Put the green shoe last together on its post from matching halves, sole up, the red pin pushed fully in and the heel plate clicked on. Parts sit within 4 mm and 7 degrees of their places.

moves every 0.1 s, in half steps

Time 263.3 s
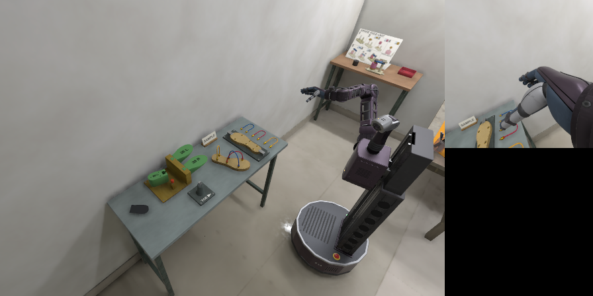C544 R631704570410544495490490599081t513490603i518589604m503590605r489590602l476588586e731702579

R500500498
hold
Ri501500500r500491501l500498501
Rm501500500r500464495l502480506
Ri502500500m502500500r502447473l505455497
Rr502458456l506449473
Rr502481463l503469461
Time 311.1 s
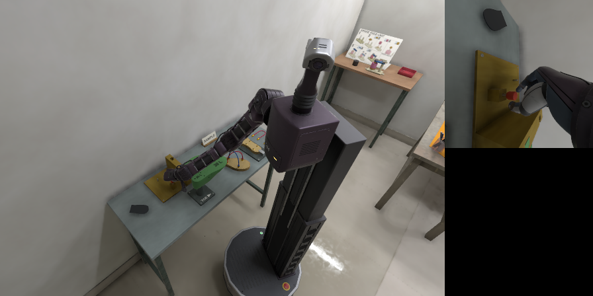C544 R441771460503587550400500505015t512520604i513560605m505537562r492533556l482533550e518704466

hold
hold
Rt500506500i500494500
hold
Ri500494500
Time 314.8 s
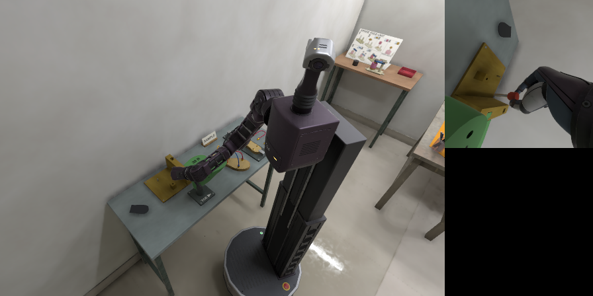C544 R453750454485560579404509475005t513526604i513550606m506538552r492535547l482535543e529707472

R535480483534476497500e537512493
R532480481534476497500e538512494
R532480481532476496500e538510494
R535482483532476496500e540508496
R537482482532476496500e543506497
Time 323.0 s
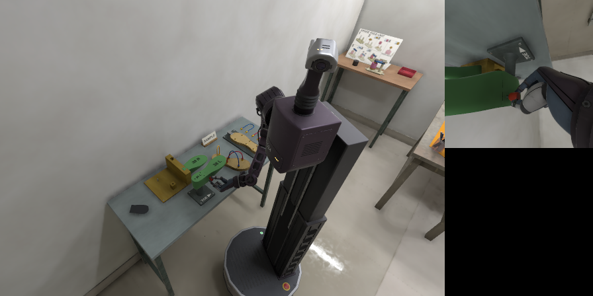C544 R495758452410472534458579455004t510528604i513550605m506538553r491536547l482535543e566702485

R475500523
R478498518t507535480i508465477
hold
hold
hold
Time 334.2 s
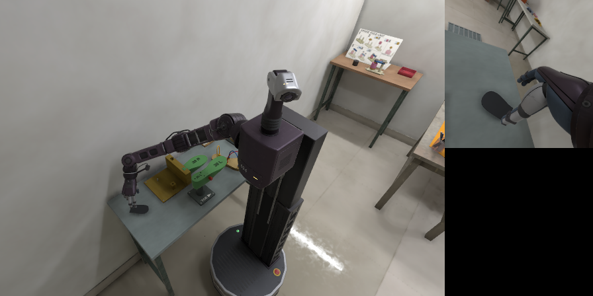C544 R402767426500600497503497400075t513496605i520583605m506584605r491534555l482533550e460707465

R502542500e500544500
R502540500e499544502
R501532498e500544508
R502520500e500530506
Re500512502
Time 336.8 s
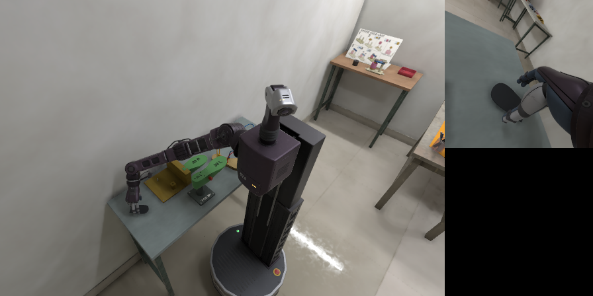C544 R402782426500600497503497400068t513499605i520580606m506580606r491534555l482532550e460718464

R501540498t500503501i500498500m500498500r500500498l500500498
R501532498t500499500i500501500m500499500r501500500l500500501
R502518500t500503500i500499500m500498500r500500499l501500500
Rt500497500i500501500m499500500r500500501l500500501
Rt500501500i500499500m500498500r500500499l500501499
Rt500500499i500497500m500496500r500500501l500500501
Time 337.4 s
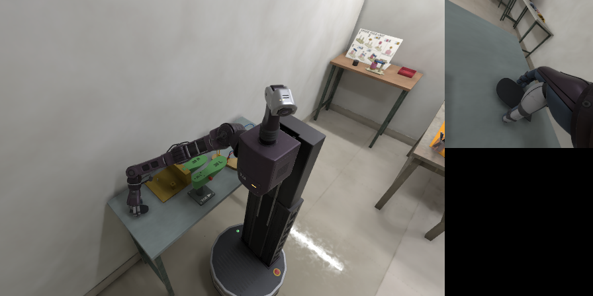C544 R402787426500600497503497400067t513499606i520580606m505578606r492534555l482533549e459719458

Rt500507499i500490500m500488500
Rt500507499i500490500m500488500
Rt500509499i500491499m500495499
Rt500502500i500500499
Rt500502500i500502500m500498499r500500499l500500499
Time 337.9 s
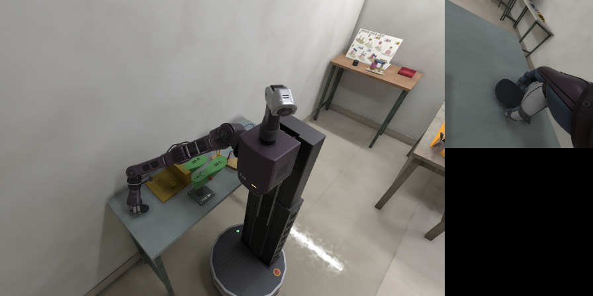C544 R402787426500600497503497400049t513507604i520570605m505568605r492534555l482533550e459719458

Rr500500497l500500498
R502494500t500504500i500498500m500494500
R502490500m500495500l501500498
R502482500t500505500r500500498l501501498
R502474500i500498500
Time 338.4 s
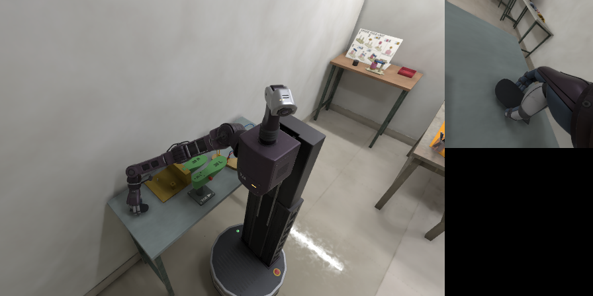C544 R402786426500600497503497400048t513507605i520569605m505567606r492534552l482533547e459719460

R502460500r500501498e504488532
R504450499l500500499
R504454499
R504468499
R502482500
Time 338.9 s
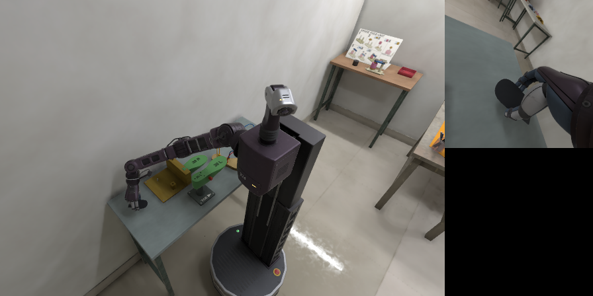C544 R402777426500600497503497400048t513507605i520569605m505566606r492535550l482533546e460717467

hold
R501498498
hold
hold
R505496495500504500500
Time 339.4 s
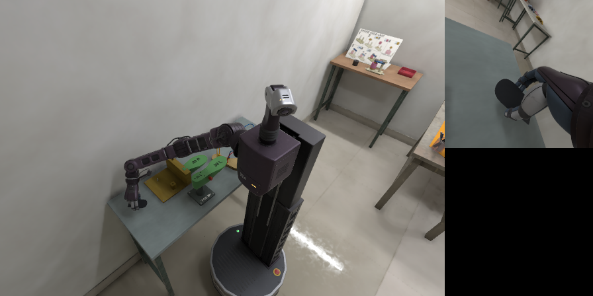C544 R402776426500600497503497400048t513507605i520569605m505566606r492535550l482533546e460716467

R505494488500510500500
R509488477500520502500
R512484466500530502500
R515478453500536500500
R516474442500540500500
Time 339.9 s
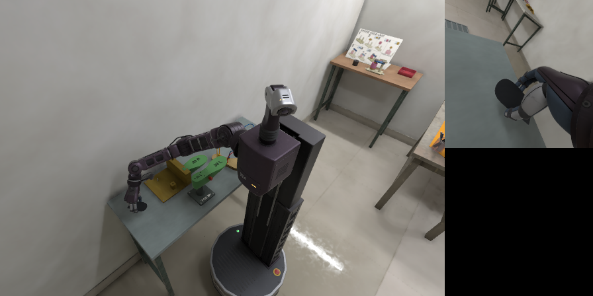C544 R404773420499600498484497401048t513507605i520569605m505566606r492535550l482533546e464718471

R518470433500542500500
R520468427498542500500
R524464417498542499500
R526460409498542499500
R527458404498542500500
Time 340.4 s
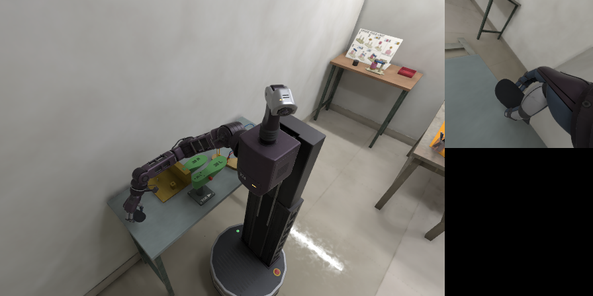C544 R409766402499600498452497413048t513507605i520569605m505566606r492535550l482533546e466721470

R527458402498542500500
R527458402498542500500
R525458405500542500500
R527458404500542500500
R525460405500542500500e483502409
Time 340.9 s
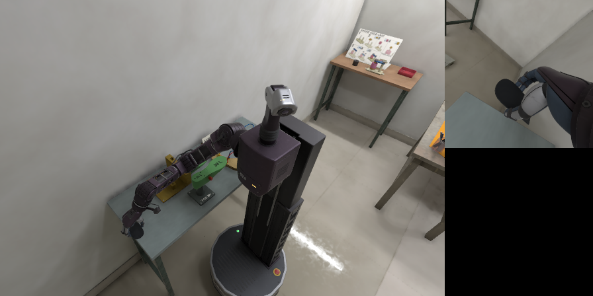C544 R415756378498600498424497435048t513507605i520569605m505566606r492535550l482533546e467729451

R524464415500536500500e470480429
R520466425500530500500e441444453
R521470431498528499500e415402468
R520474439500530498500e404370465
R517476446500532498500e416358447
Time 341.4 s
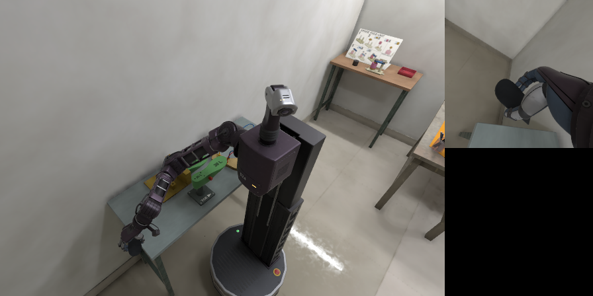C544 R420748359497600498409497458048t513507605i520569605m505566606r492535550l482533546e451712437

R516476448500534498500e438358427
R517474444500538498500e464366406
R515474447500540500500e486380398
R513476453500538500500e505406406
R510480466500532500500e513434422
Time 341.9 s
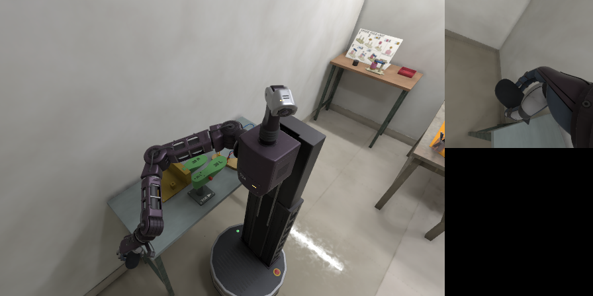C544 R423743346497600498401497488048t513507605i520569605m505566606r492535550l482533546e444683416

R509486477500522500500e513456447
R507492488500512500500e509478471
hold
hold
hold
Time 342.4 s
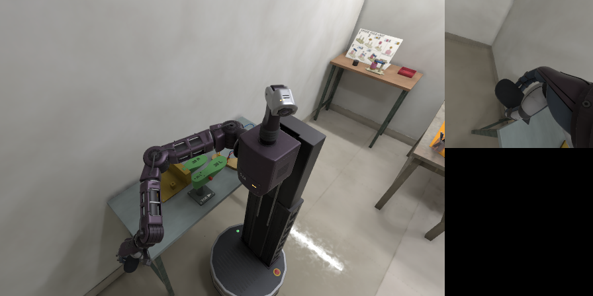C544 R424741343497600499400497499048t513507605i520569605m505566606r492535550l482533546e446677409

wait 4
R504498501
hold
hold
hold
B498501497
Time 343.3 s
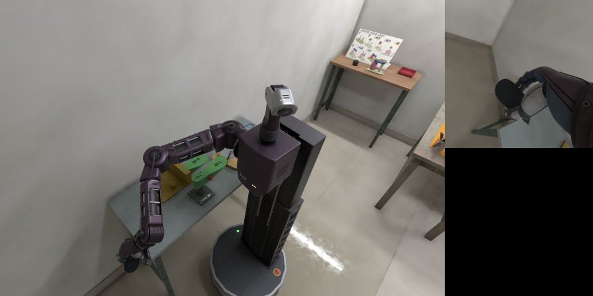C544 R424741343497600499400497498048t513507605i520569605m505566606r492535550l482533546e446677409

B494503490
B487506478
B480509466
R507494502 B473512456
B468515447
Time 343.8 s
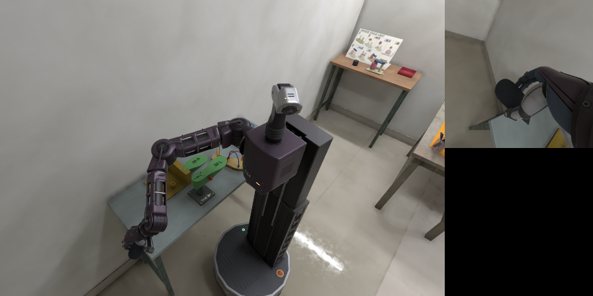C544 R426741358497600499400497508048t513507605i520569605m505566606r492535550l482533546e453677422

B464517438
B461520431
B458521426
B455523423
B454523421
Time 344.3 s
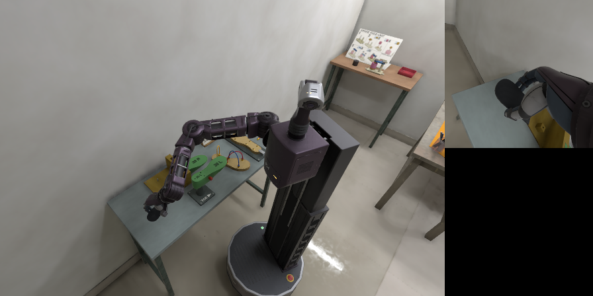C544 R438741398497600500406497533048t513507605i520569605m505566606r492535550l482533546e481677453

B454523421
B456522423
R500500498502502500500 B458521427
B461520432
B464518439
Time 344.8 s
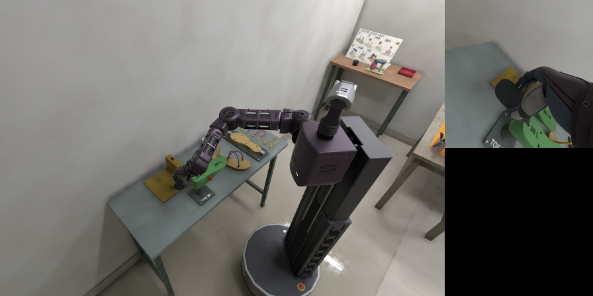C544 R462741436497600501419497558048t513507605i520569605m505566606r492535550l482533546e518677476

Rt499506500 B469515447
B474512457
B481509467
B488505478
B494502490
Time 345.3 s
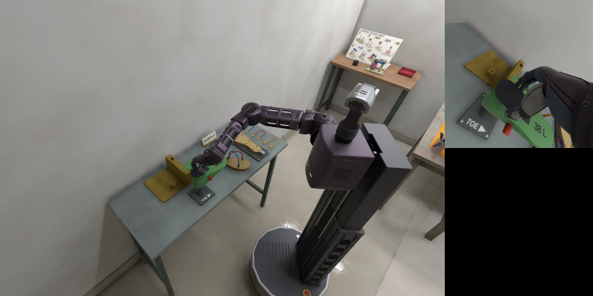C544 R479741453497600501429497570048t512507605i520569605m505567606r492535550l482533546e541677484

hold
hold
hold
hold
hold
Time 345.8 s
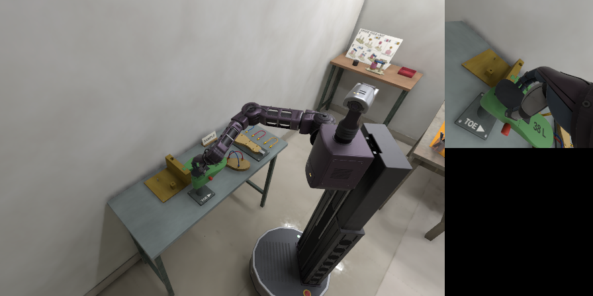C544 R479741453498600501429497570048t512507605i520569605m505567606r492535550l482533546e541677484

R503506497
R502514500e499500496
R502520500500498500500e496498493
R500516500e496494493
R501510498
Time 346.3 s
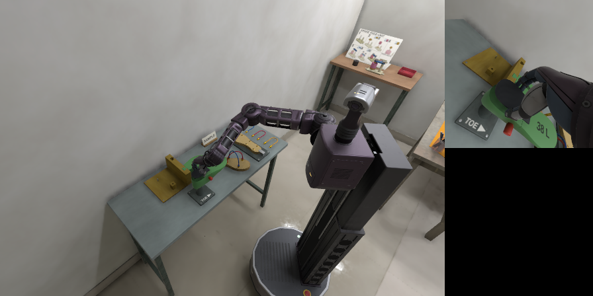C544 R479745453498600501428497570048t512507605i520569605m505567606r492535550l482533546e541677483

Rt501505500
hold
hold
hold
R502504500498500500500
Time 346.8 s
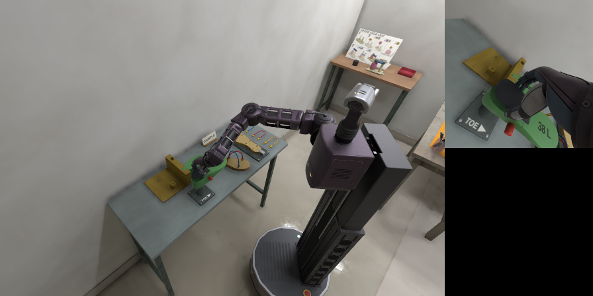C544 R479745453498600501428497570048t513507605i520569605m505566606r492535550l482533546e541677483

R504510499e500498500
R504512499e500496498
R503510497498500500500e496490493
Re497496495
R501500498
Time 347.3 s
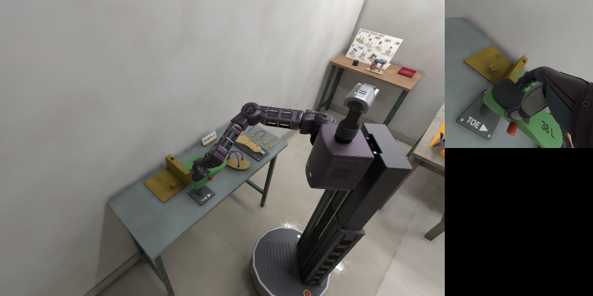C544 R479748453497600499428498570048t513507605i520569605m505566606r492535550l482533546e541676482

hold
hold
hold
R502500500500500498500
R502504500e496492493
R502506500e496488491
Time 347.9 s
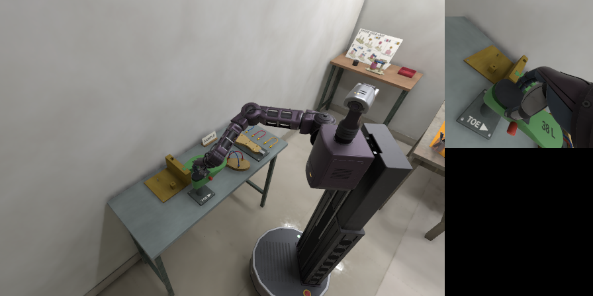C544 R480748454498600499428499570048t513507605i520569605m505566606r492535550l482533546e540676482

R501506498e496494491
R501506498e499500496
R502506500
hold
hold
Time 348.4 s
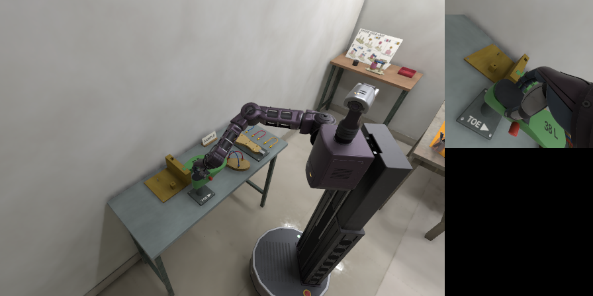C544 R479750454498600499428499570048t513507605i520569605m505566606r492535550l482533546e540675481

hold
R501500498t500504500i500499500m500497500
Rt500501500m500499500
Rt500499500i500501500m500501500
Rt500497500i500504500m500503500
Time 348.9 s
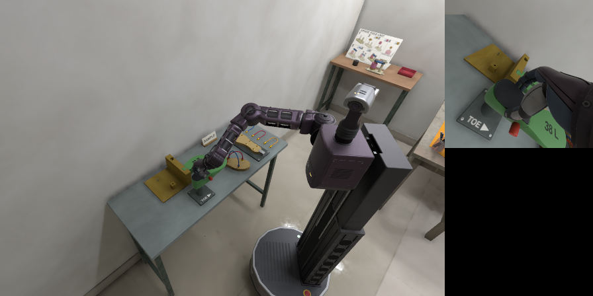C544 R479750454498600499428499570049t513506605i520569605m505567606r492535550l482533546e540675481

R503498497t500495500i500506500m500505500
Rt500492500i500508500m500511500r500500502l500500501
Rt500496500r500499504l500499502
Rm500506499
Rl500499502
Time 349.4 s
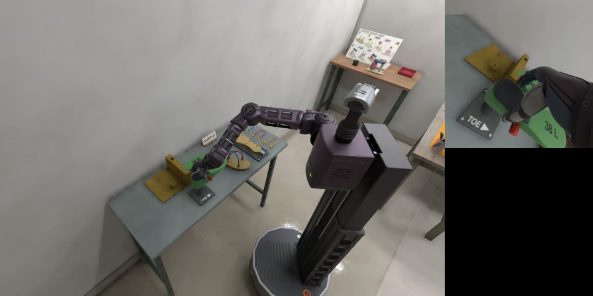C544 R480750454498600499428499570066t513500605i520578605m505578606r492534554l482533548e540675481

R501498498r500500502
R501496498l500500501
R501488498l500500501
R499480502
R486480516l500501501
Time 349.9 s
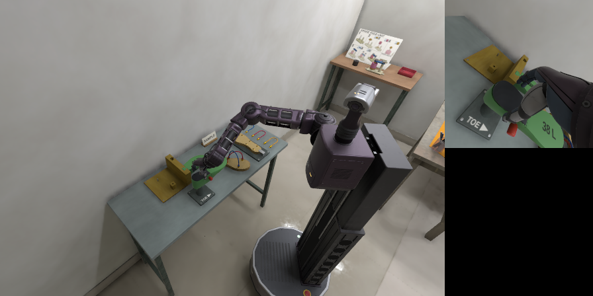C544 R479748454498600499428499570066t513500605i520578605m505579605r492534556l482532549e540674481

R473488530
R469496531
R473502525
R485508512
R497514503
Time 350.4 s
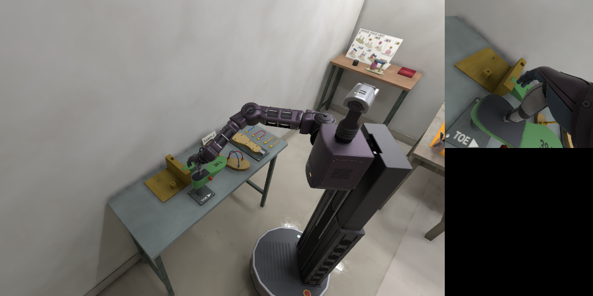C544 R473748460498600499428500570066t513500605i520578605m506579605r492534556l482533550e540675482

R501516498
R503516497t500501500
R501520498
R501524498
Rt500504500
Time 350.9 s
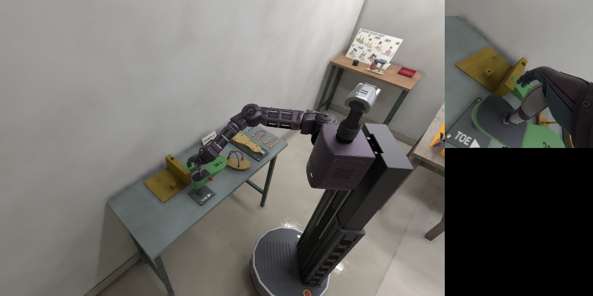C544 R473749460498600497428501570069t513497604i520578605m505579605r492534556l482533550e540677481

hold
Rt500506501
R502522500t500506501
Rt500506501
Rt500507501
Rt500508501
R502520500
R500514502t500509501
R497506503
